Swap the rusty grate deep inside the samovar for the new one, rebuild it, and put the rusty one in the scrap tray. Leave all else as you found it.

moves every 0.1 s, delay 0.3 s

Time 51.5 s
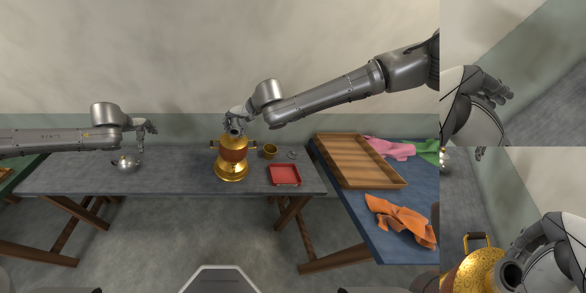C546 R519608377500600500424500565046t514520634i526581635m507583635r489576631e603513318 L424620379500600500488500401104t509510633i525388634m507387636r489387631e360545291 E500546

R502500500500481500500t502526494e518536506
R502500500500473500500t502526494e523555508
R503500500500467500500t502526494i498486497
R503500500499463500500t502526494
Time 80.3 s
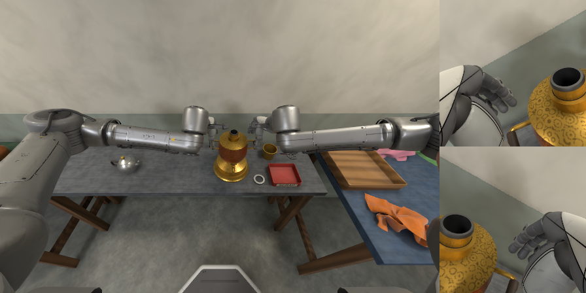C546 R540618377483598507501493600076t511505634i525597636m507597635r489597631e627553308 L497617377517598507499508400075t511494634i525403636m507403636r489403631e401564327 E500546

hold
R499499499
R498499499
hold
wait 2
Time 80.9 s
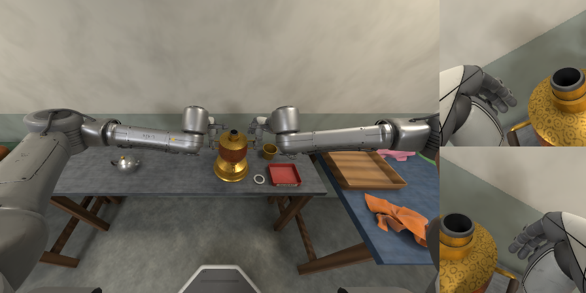C546 R540618377483598507501493600076t511505634i525597636m507597635r489597631e627553308 L497617377517598507499508400075t511494634i525403636m507403636r489403631e401564327 E500546

R500503499 L501504499
R500509499 L501510500
R499516499501501500500 L501517501
R499519499 L500519501
R499517499 L500519499
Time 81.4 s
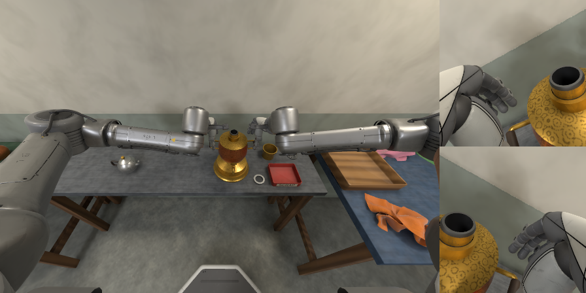C546 R540619377483598508501492600076t511505634i525597636m507597635r489597631e627554308 L498619377517598507499508400075t511494634i525403636m507403636r489403631e402565328 E500546

R499512499 L500513499
R500506499 L499507499
hold
hold
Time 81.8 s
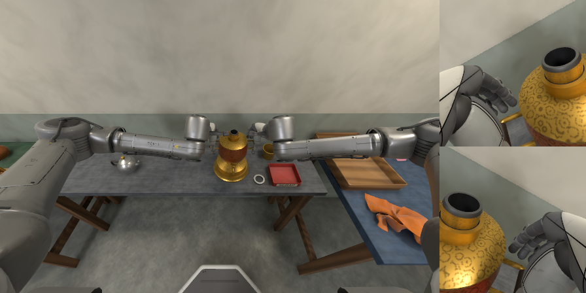C546 R540626377483598508502492600076t511505634i525597636m507597635r489597631e626560308 L498626378517598507499507400075t511494634i525403636m507403636r489403631e402571327 E500546

R499499499 L500499498
Rt500502500i500499500m500498500r500498500 Lt500498500i500501500m500502500r500502500
Rt501505500i500496500m500495500r500495500 L500499499t501495500i500505500m500505500r500505500
Rm500495500r500495500 Lr500505500
Rt501505500i500496500m500495500r500495500 Lt501496500i500505500m500505500r500505500
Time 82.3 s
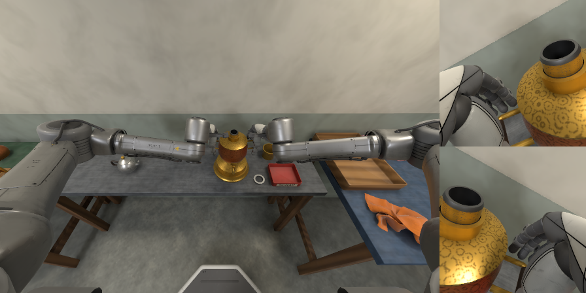C546 R540627377483598508502492600076t511505634i525597636m507597635r489597631e626561308 L498627378517598507499508400075t511494634i525403636m507403636r489403631e402571327 E500546

Rt501504500i500495500m500495500r500495500 Lt501496500i500505500m500505500r500505500
Rt501504500m500495500r500495500 Lt501496500i500505500m500505499r500505500
Rt501504500i500495500m500495500r500495500 Lt501496500i500505500m500506499r500505500
Rt501504500i500495500m500495500r500495500 Lt501496500i500505500m500505500r499505500
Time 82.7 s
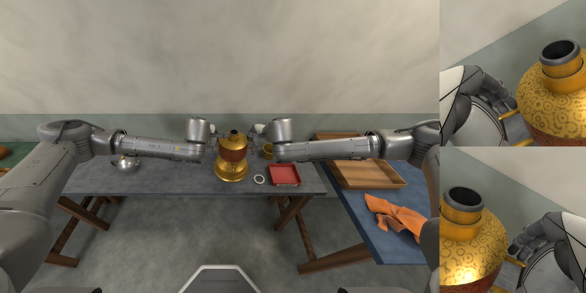C546 R540627377483598508502492600065t512510634i525592636m507591635r489591631e626561308 L498627378517598507499508400064t512489634i525409635m507409636r489409631e402571327 E500546

Rt501504500i500495500m500495500r500495500 Lt501496500i500505500m500505500r499505500
Rt501504500i500495500m500495500r500495500 Lt501496500i500501500m500505500r500505500
Rt501504500i500495500m500495500r500495500 Lt501496500i500499500m500505500r500505500
Rt501504500i500495500m500495500r500495500 Lt501496500i500499500m500501500r500505500
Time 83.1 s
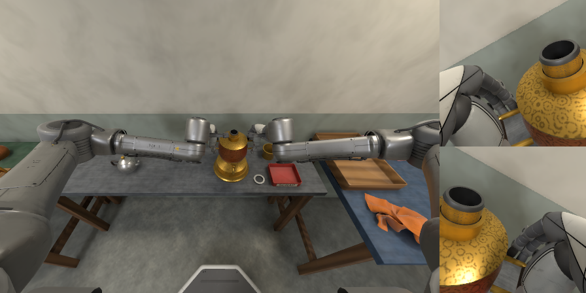C546 R540627377483598508502492600054t513515634i525586636m506584635r489585631e626560308 L498627378517598507499508400053t513484634i525415636m507416635r489416631e402571327 E500546

Rt500499500i500500499m500495500r500495500 Lm500499500r500505500
Rt500503500i500497500m500499500 Lt500495499i500505499m500502499r500501500
Rt501512499i500493499m500498499 Lt501488498i500509499m500506499
Rt501520496i499488498m500497498 Lt501481496i499512498m500508498
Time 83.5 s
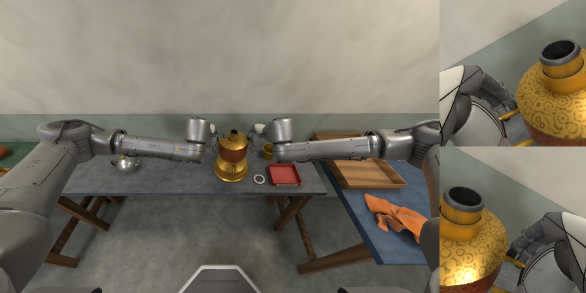C546 R540627377483598508502492600047t513518634i525583636m506579636r489579631e626560308 L498627378517598507499508400048t513481634i525414636m506418636r488422631e402571326 E500546

R499498498t501520496i499488498m500495498 Lt501482497
R499492499t501520496i499486497m500494498r500499500 L500492499t501481496i499512498m500507498r500502500
R499485499t501519497m500494499r500498500e499486503 L500485499t501482497
R499475499t501519497e500480503 L500475499t501482497e498483503
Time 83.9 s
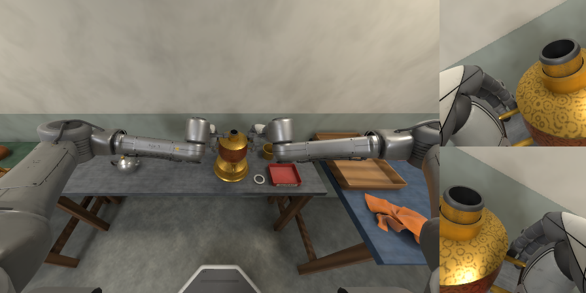C546 R540627377483598508502492600044t514520634i525582635m506578635r489576631e626561308 L498627378517598507499508400044t514478633i525416635m507421635r488422631e402571326 E500546

R499467498t501519497 L499467498t501482497e498477504
R499455498t501519496i499486498 L499455498501500500500t501481496e498473504
R499449498t501520496 L499450498t501481496e499470504
R499447498t501520496 L500447498t501481496e498467503
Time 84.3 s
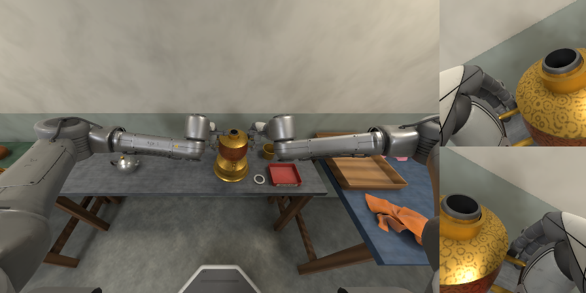C546 R540622377483598508502492600043t514520634i525582635m506578635r489574631e627554307 L498622377517598507499507400043t514478634i525416635m507421635r488424631e402566327 E500546

R499449498t501519496 L500448498t500482496e501469503
R500448499t501519496 L500447498t500482496
R499448499t501519496 L499447499t500482496e500468501
R499449498t501519496 L499448499t500482496e501467500
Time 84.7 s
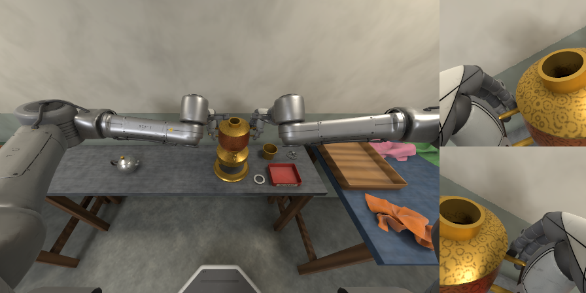C546 R540603377483598509502492600043t514521634i525582636m507578635r489574631e628541306 L498603377517598508499508400043t514478634i525416635m507421635r488424631e401554328 E500546

R499448498t501519496 L499448498t500482496e502467499
R499450498t501519496 L500450498t500482496e503470499
R499453498t501519496 L500453498t500482496e502472498
R499464498t501519496 L499464498t500482496
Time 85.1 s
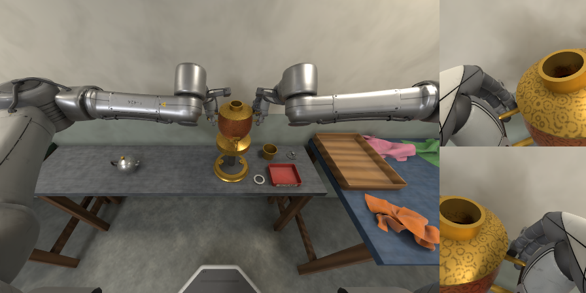C546 R540583377483598509502492600043t514521634i525582636m507578635r489574631e628529304 L498583377517598508499508400043t514478634i525416635m507421635r488424631e401540328 E500546

R499474498t500519496 L499474498t500482496
R499486499t500519496 L499485499t500482496
Rt500519496 Lt500482496
Rt500519496 Lt500482496
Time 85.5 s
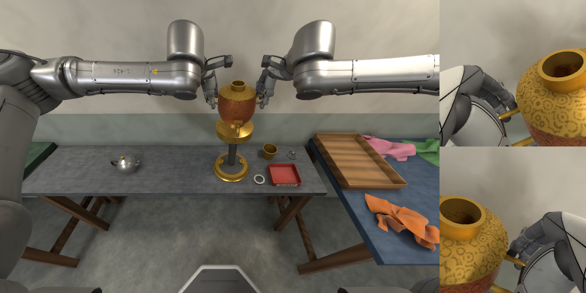C546 R540567377483598509502492600043t514521634i525582636m507578635r489574631e627521302 L498568377517598508499508400043t514478634i525416635m507421635r488424631e402532327 E500546

Rt500519496 Lt500482496
Rt500519496 Lt499482496
Rt500519496 Lt499482496
R495496498t500519496 L495497498t499482496
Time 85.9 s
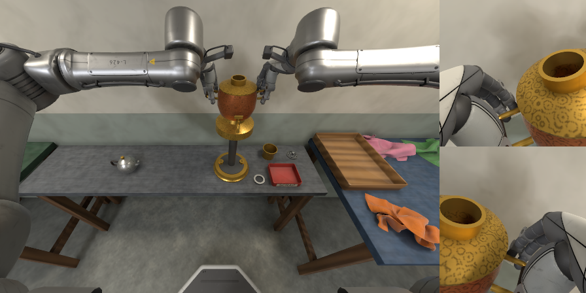C546 R540566377483598509502492600043t514521634i525582636m507578635r489574631e627521302 L498566377517598508499508400043t514478634i525416635m507421635r488424631e402531327 E500546

R487496498t500519496 L488497498t499482496
R474496498t500519496 L475497498t499482496
R460497498t500519496 L461496498t499482496
R449497498t500519496e462498531 L449496498t499482496e460502474
R443496497t500519496e455496532 L443497497t499482496e457501469
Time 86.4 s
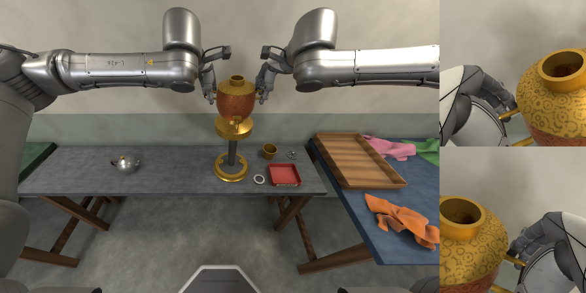C546 R536566377483598509502492600043t514521634i525582636m507578635r489574631e623521305 L495566377517598508499508400043t514478634i525416635m507421635r488424631e397532325 E500546

R442497497t500519496e452497531 L443498497t499482496e458501466
R443500497t500519496e450500529 L444500497t499482496e461502464
R446507498t500519496e450505526 L446506498500501500500t499482496e464504464
R449515498500500500500t500519496e451510524 L449515498t499482496e468508464
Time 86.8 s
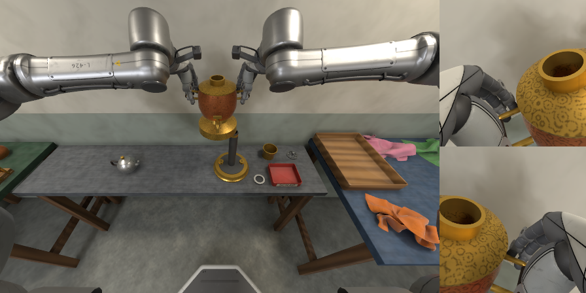C546 R517566377483598508502492600043t514521634i525582636m507578635r489574631e608520318 L475566378517598508499508400043t514478634i525416635m507421635r488424631e381532313 E500546

R453524498t500519496e454516521 L453524498t499482496e473511468
R458533498t500519496e459522518 L459533498t499482496e478514473
R464539497t500519496e463527515 L464538498t498482496e482516477
R468541497t500519496e466529513 L468541497t498482496e485518479
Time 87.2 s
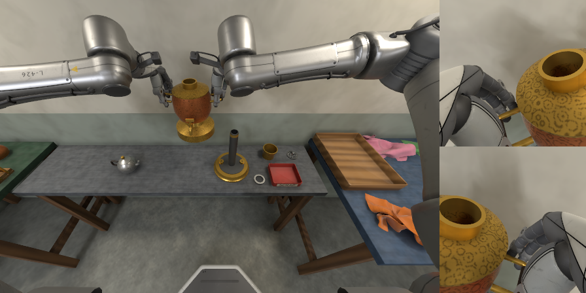C546 R497570378484598508502492600043t514521634i525582636m507578635r489574631e593521326 L455570378518598508498508400043t514478634i525416635m506421635r488424631e369533302 E500546

R470543497t500519496e467531511 L470542497t498482496e488517481
R470543497t500519496e466531509 L470544497t498482496e489517482
R469543497t500519496e466533506 L470544497t498482496e491517485
R469543498t500519496e465531504 L469543497t498482496e493516486
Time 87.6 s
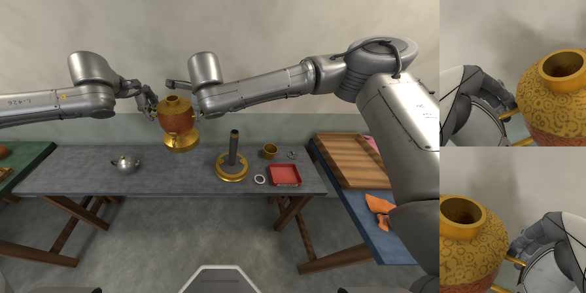C546 R479588378484598508502492600043t514521634i525582636m507578635r489574631e575534333 L437588378517598507498508400043t514478634i525416635m506421635r488424631e359541288 E500546

R472543498t500519496e468532502 L473542497t498482496e494517489
R478541497t500519496e473531500 L478541498t498482496e496519494
R485539497t500519496e479531498 L485540498t498482496e498522499
R491538498t500519496e483530497 L491539498t498482496e500526501
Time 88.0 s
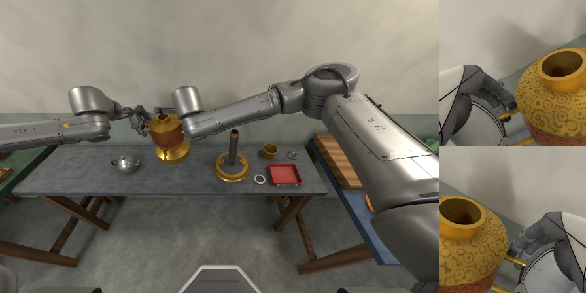C546 R466607378484598508502492600043t514521634i525582636m507578635r489574631e561547336 L424607378517598507498508400043t514478634i525416635m506421635r488424631e356547281 E500546

R496534499t500519496e488526497 L496534498t498482496e502524503
R499528499t500519496e492521497 L499528498t498482496e503520504
R500520498t499519496e494516497 L501520498t497482496e503517505
R502512498t499519496e496511498 L502512498t497482496e503512504
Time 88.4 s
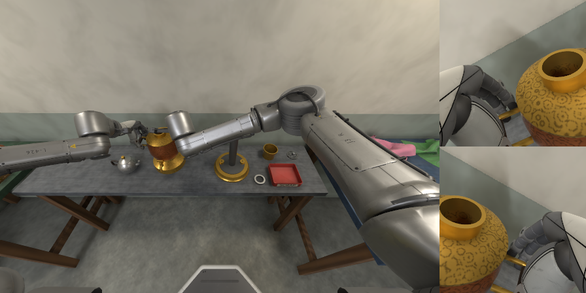C546 R460625378484598508502492600043t514521634i525582636m507578635r489574631e555559335 L418626378517598507498508400043t514478634i525416635m506421635r488424631e355557280 E500546

R502505498t499519496e497506499 L502505498t497482496e503509504
R501500498t499519496e497503499 Lt497482496e501503503
Rt499519496e496500500 L501498498t497482496
Rt499519496 Lt497483496i500513499
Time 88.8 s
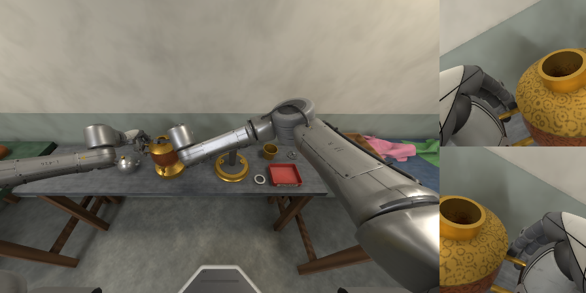C546 R460635378484598508502492600043t514521634i525582636m507578635r489574631e554564334 L418635378517598507498508400043t514478634i525416635m506421635r488424631e356562281 E500546

Rt499518496 Lt497483496
Rt499518496 L501496499t497483496
Rt499518496 Lt497483496
Rt499518496 Lt497483496
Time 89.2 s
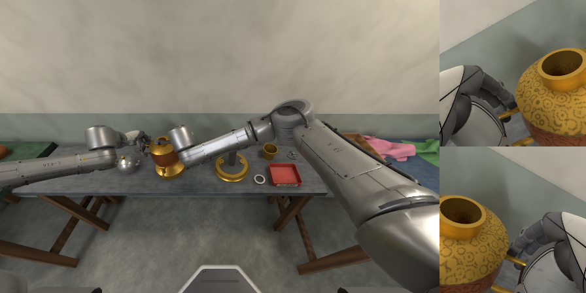C546 R459635378483598508502492600043t514521634i525582636m507578635r489574631e553564334 L417635378517598508499508400042t514477633i525416636m506421635r488424631e356562281 E500546

Rt499518496 Lt497483496m500506499
Rt499518496 Lt497482496
Rt499518496 Lt496482496
Rt499518496 Lt496482496
Rt499518496 Lt496482496
R501499498t499513498i499490498m500497499 L501499498500500500500t497488498i499509499m500504499
Rt500504500i500497500m500499500 Lt499496500i500503500m500501500
R501499499500499500500t500499500i500501500m500501500 L502499498t500501500i500499500m500499500
Rr500501500 Lr500499500
Rt500499500i500501500m500501500r500502500 Lt500501500i500499500m500499500r500498500
Ri500501500m500501500 L501499499t500501500m500499500r500498500
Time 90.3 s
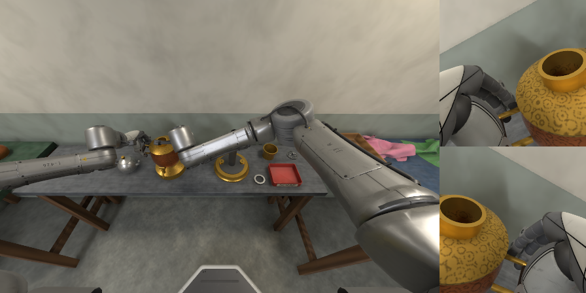C546 R459635378483598508501492600045t514520634i525583636m507578636r489574631e553564334 L417635378517598508499508400044t514478634i525415636m506420636r488424631e356562281 E500546

Rt500497500i500503500m500504500r500504500 Lt499503500i500497500m500497500r500496500
Rt499493500i500506500m500509500r500509500 Lt499507500i500493500m500490500r500491500
R501497499t498491500i500508500m500512500r500516500 L501497499t498510500i500492499m500489499r500486500
R501490499 L501490499i500495499
R502481499500501500500 L501480499i500499500m500497500
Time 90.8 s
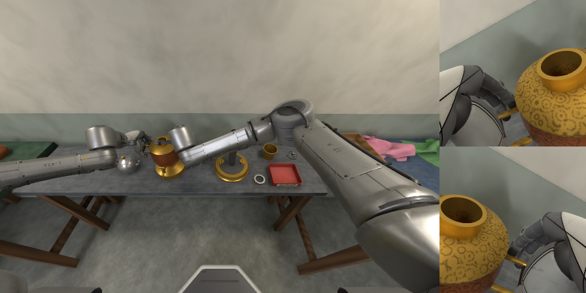C546 R459635378483598508501492600053t513516634i525587636m507583636r489579631e553564335 L418635378517598508499508400052t513482634i525411636m506416636r488419631e356562281 E500546

R504467498t500499500 L502466498i500501500
R508456498e508471504 L508457497
R520453498e519467504 L524457496
R533457497 L540465495
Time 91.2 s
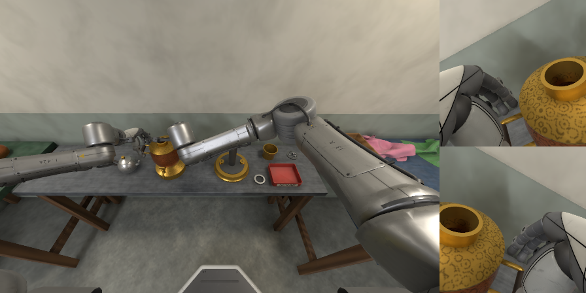C546 R460628378483598508502492600067t512509634i525593636m507592636r489592631e555560335 L418628378517598508499508400066t512490634i525407635m507408635r488408631e355558281 E500546

R544464497 L550475495500501500500
R549470496e546478497 L555483496499503499500e516506531
R551474496e548478493 L557489497498504498500e521507535
R551476496499501500500e549479490 L557492498498505498500
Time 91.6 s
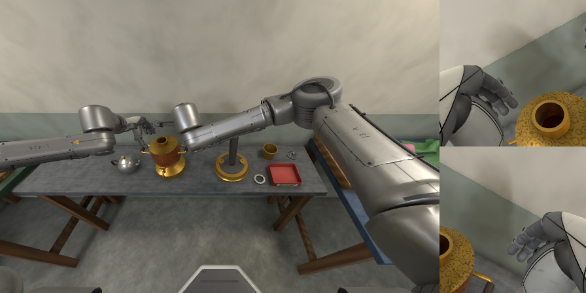C546 R471611377483598509502491600067t512509634i525593636m507592636r489592631e568548336 L431613377517598508498508400066t512490634i525407635m507408636r488408631e358553286 E500546

R554479497499502501500 L557496499497507497500
R556483498498503501500 L557498500497508497500
R557489498497504502500e551492481 L557501501497508497500e530511534
R558494499497506503500e549494479 L557507501497508497500e531511533
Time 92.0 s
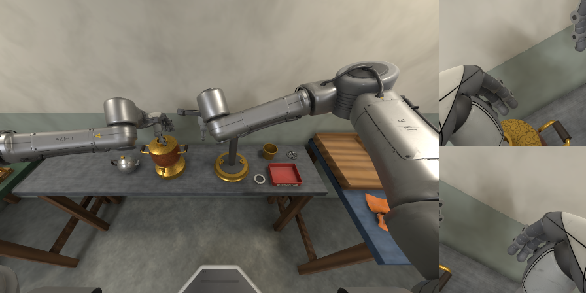C546 R491600376482598509503492600067t512509634i525593636m507592636r489592631e588539332 L454609376521598503491505400066t512490634i525407635m507408636r488408631e366556300 E500546

R558497500498507503500e548497476 L554515502497509497500e532518529
R557501500497507503500e546501473 L550524501498511497500e533524525
R555506501497508503500e542504473 L543533502499511498500e530527519
R551516500497509503500e535509475 L537540502500511499500e529528515
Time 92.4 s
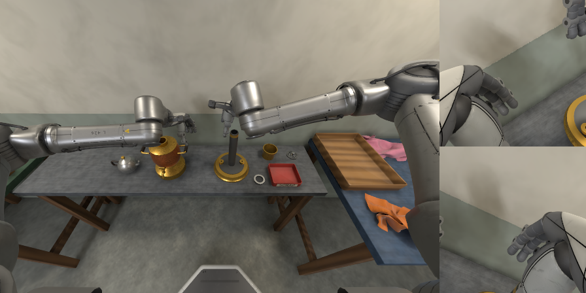C546 R514598375479597507511495599067t512509634i525593636m507592636r489592631e608538322 L477614376525597496480501402066t512490634i525407635m507408636r488408631e379563313 E500546

R538531501498511503500e522520485 L532545502500511499500e528530512
R523544501499511502500e508530496 L529547503501510499500e527530509
R507553501500511501500i500499500e495537506 L527546503501510500500e516519504
R497554501500510500500 L524541502501509500500e526525506
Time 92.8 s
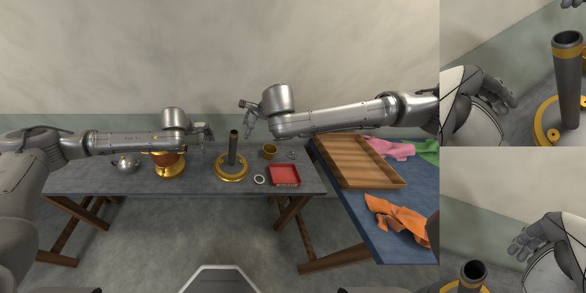C546 R534605375475597507524499597067t512509634i525593636m507592636r489592631e622541312 L493629376525596490464499407066t512490634i525407635m507408636r488408631e390573319 E500546

R493555501500510500500 L518531502501507500500e521522503
R492554500500509500500 L512520500501504499500
R492552500501509499500 L505508500
R493546500501508499500e480538506 L501503499
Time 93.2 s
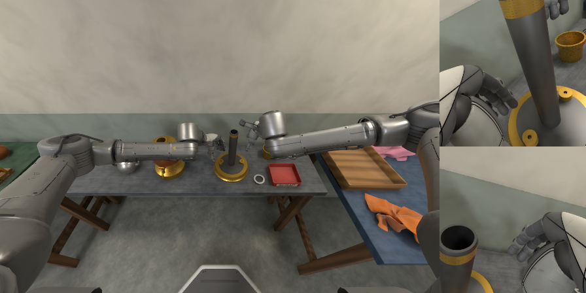C546 R535627376475596510538501593066t512509634i525592636m507592636r489592631e619557315 L504646377523596487452500412066t512490634i525407635m507408636r488408631e401583322 E500546

R494534500501506500500e485526504 L499500499500500500500
R496522500500504500500 L499499499
R498510499
hold
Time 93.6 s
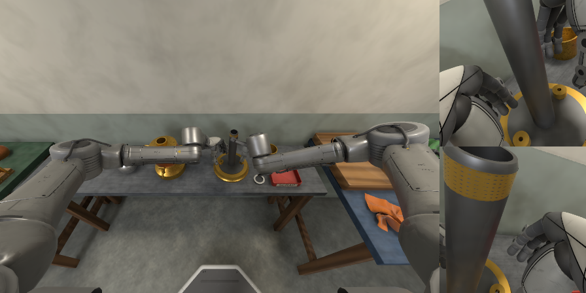C546 R533646377477596513548500588066t512510634i525592636m507592636r489592631e612571317 L505649377524596487451500413066t512490634i525407635m507408636r488408631e402585322 E500546

hold
Rt500501500i500501500m500499500 Lt500499500i500501500
R500500499500502500500t501504500i500498500m500496500r500496500 L500501499500502500500t501496500i500504500m500504499r500504500
R500502499500505500500t501508501i500494500m500493500r500493500 L500502499500504500500t501492500i500508500m500508499r500507500
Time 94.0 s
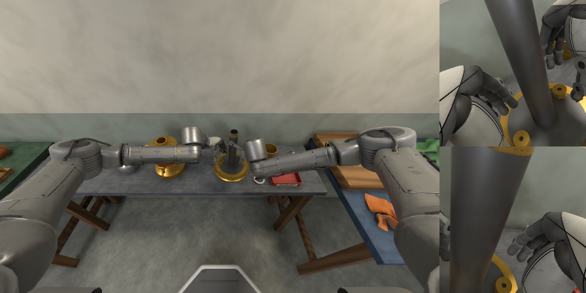C546 R532649377477596513549500587066t512510634i525592636m507592636r489592631e610573318 L505649377524596487451500413066t512490634i525407635m507408636r488408631e402585322 E500546

R499503499500506500500t502510501i500490500m500490500r500490500 L499503500500506500500t502490500i500510500m500510500r500510500
R499504499501506500500t502511500i500489500m500489500r500489500 L499503500500506500500t502489500i500511500m500511500r500511500
R500503499501506500500t502510500i500489500m500489500r500489500 L499503500500506500500t502490500i500511500m500511500r500511500
R500503498500506500500t501503500i500494500m500495500r500495500 L500503499500506500500t499500500i500501500m500501500r500505500
R499503498500506500500t500503500i500495500m500496500r500496500 L500503499500506500500t500494499i499504499m500501499r500504500
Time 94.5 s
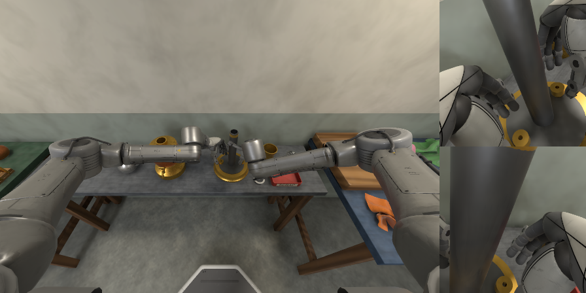C546 R532650377478596514555500584050t513518635i525584636m507583636r489584631e609576318 L505650378523596486446500416049t513482634i525416635m506417635r488416631e402583323 E500546

R499504499500506500500i500497499 L500503499500506500500t500501500i500502500m500502500
R499504499500506500500t501508498i499494499m500496499 L500503499500506500500t500497500i500504500
R500504499500506500500t500502500i500499500m500499500 L500504499500506500500t500501501i500498501m500499501
R500505498500506500500t500501500 L500505499500507500500t500492499i499503500m500501500
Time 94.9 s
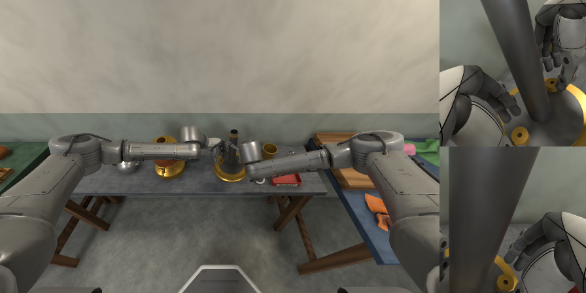C546 R532652377479596517562500579035t514525634i525575636m507575636r489576631e606578318 L505652378521596484439500421036t514475634i525423635m506422635r488424631e403580324 E500546

R500505499501507500500m500501500e491505503 L500505499500507500500t500500501i500501500m500501500
R499506499501508500500m500501500 L500506499500507500500t500499500m500501500
R499506499500508500500 L500506499500508500500t500493499i500505499m500503500e510487508
R500506499500508500500 L499505500500508500500t500499500i500500501m500501500e511486509
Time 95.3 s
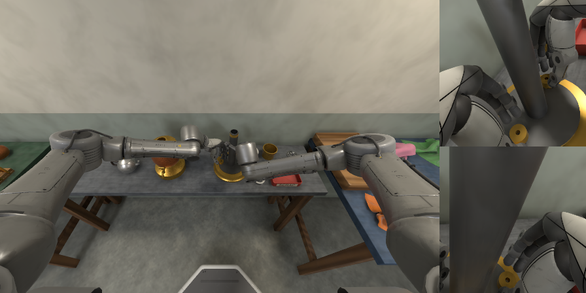C546 R532654377480596518568500573030t515528634i525573636m507573636r489575631e604581319 L505654378520596481431500427031t515472634i524426635m506424635r488425631e405577326 E500546

R500505499500507500500 L500504500500506500500t500501500i500499500e511488508
L500503499500504500500
hold
hold
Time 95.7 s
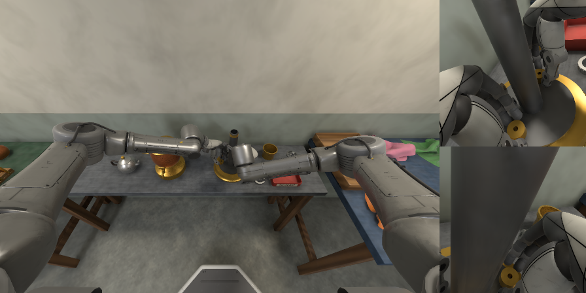C546 R532657377482596521576500565030t515528634i525574636m507574635r489575631e600584320 L505657378518596479424500435026t515469634i525428636m506427635r488425631e408573328 E500546

hold
hold
R499500499t500501500i500497500m500498500r500498500 L501499498501499501500t500499500i500501500m500501500r500502500
Rt501505500i500494500m500495500r500495500 L501499497t501496500i500504500m500505500r500505500
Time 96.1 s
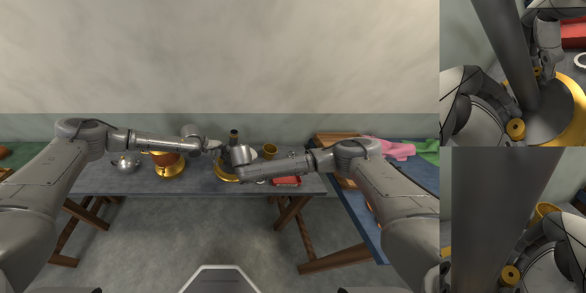C546 R532658377483596521578500563030t515528634i525574636m507574635r489575631e600584320 L505658378517596479422500437030t515472634i525426635m506426635r488425631e409572329 E500546

R499499499500499499500i500494500m500495500r500495500 Lr500505500
R500499499t501504500i500494500m500495500r500495500 Lt501496500i500504500m500505500r500505500
R500499499500500500500t501504500i500494500m500498500r500495500 Lt501497500i500504500m500499500r500505500
Ri500499499m500500499r500495500 Lt500497500i500504500m500499500r500505500
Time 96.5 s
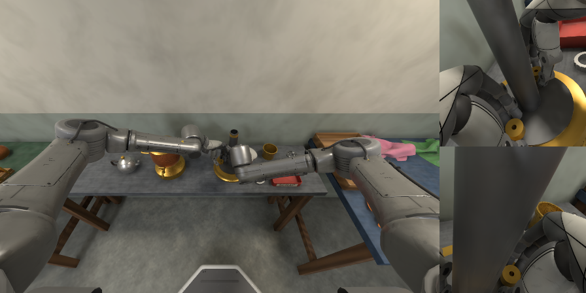C546 R532658377483596521577500564022t515531634i525569636m507570636r489571631e600584320 L505658377517597480423500436024t515469634i525429635m506430635r489430631e408573329 E500546

Rt500506498i499495498m500497499r500494500 Lt500497500i500499500r500505500
Rt501514496i498491497m500495498 Li500502499m500502499r500502500
Rt501513496i498490497m500494498 Lt501490497i499507498m500504499
R500499499500498500500t501513496 L500499498500497500500t501484495i499512497m500506498
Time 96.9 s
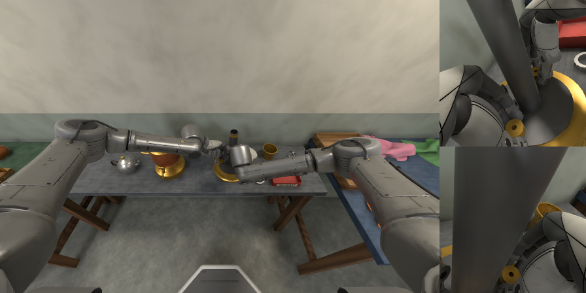C546 R532658377483596521577500564020t516533634i526567636m507569635r489565631e600584320 L505657377517597480423500436020t516467634i525431636m506429635r489435631e408573329 E500546

R500499499500486500500t501513496i499490497r500499500 L500499497500486500500t501487496i499509498m500505499
R501499498500474500500t501513496 L500499495500474500500t501487496i499509497r500501500
R501498498500467500500t501513496m500494498e527480493 L500499495500468500500t501486495i498509497m500505498
R501499499500460500500t501516495i498489496m500493498 L500500495501460500500t501485495i498510496m500507497
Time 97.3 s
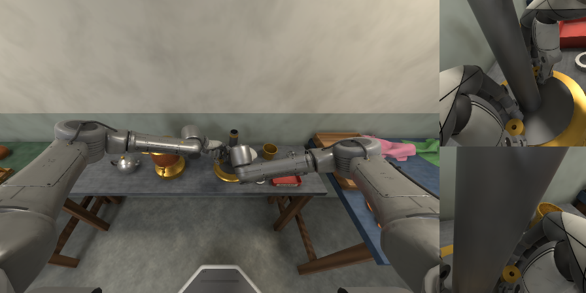C546 R532658377482596519572500569017t516535634i525566636m507568635r489562631e601584319 L505658377518597481428499431017t516465634i525432635m507431635r489436631e407576327 E500546

R502499500500449501500t501517494i498487495e532471489 L500500495501449500500t501485495i498511497m499509497
R502499501500441501500t501518494 L500499495501441500500t501484495i498512497m499510497
R502499501499438501500t501518494i498487496m499492497 L501499496501438500500t501485494i498512496e550548486
R501500501499438501500t501518494 L502500496501438500500t500485495i498513496e563539492
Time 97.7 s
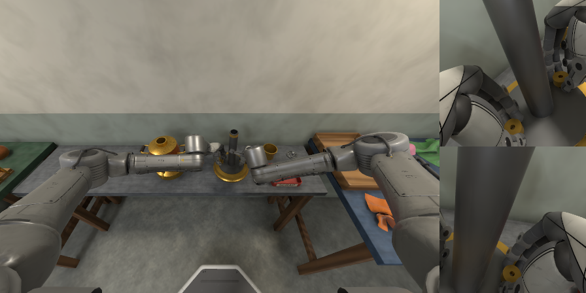C546 R532658377475597507524500597016t516535634i525566635m507569635r489561631e613574315 L505657377525597493476500403016t516463633i525432635m507429636r489437631e406598316 E500546

R499500502500438501500t501518494 L501500497501438500500t500485495m500510496e573530494
R500498502500451501500t501518494m500493498 L501499496500451501500t500484495
R501498502500475500500t501519494 L500499496500474501500t500484494
Rt501519494 Lt500484495
